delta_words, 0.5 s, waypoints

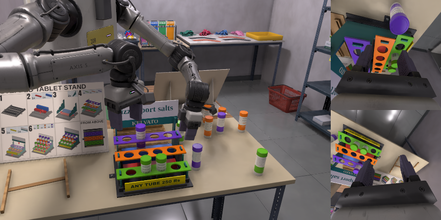R -100 334 651, 0 100 0, -63 0 -78, 60. L 92 528 925, -17 98 -4, 25 0 -97, 60. Base. Camera 695, 1 42 91, 100 -2 0

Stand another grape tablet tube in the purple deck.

R right 0 L right 43 down 23 near 8 ccw 19 B500501500
